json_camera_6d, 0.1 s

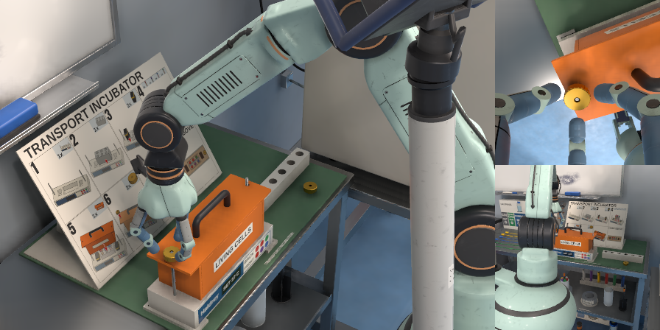R -129 135 1364, 0 80 60, 99 -8 11, 38, tips 0 -27 147, 23 14 146, -24 13 147. Base. Camera 1884, 0 -80 -60
{"arm": {"position": [-0.129, 0.135, 1.364], "rotation": [-0.131, -0.595, 0.793, 0.991, -0.079, 0.105], "gripper": 0.038, "thumb": [0.000, -0.027, 0.147], "index": [0.023, 0.014, 0.146], "middle": [-0.024, 0.013, 0.147]}, "base": [0.000, 0.000, 0.000]}

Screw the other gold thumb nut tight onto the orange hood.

{"arm": {"position": [-0.118, 0.101, 1.360], "rotation": [-0.157, -0.618, 0.770, 0.987, -0.069, 0.145], "gripper": 0.038, "thumb": [0.000, -0.027, 0.147], "index": [0.023, 0.014, 0.146], "middle": [-0.024, 0.013, 0.147]}, "base": [0.000, 0.000, 0.000]}
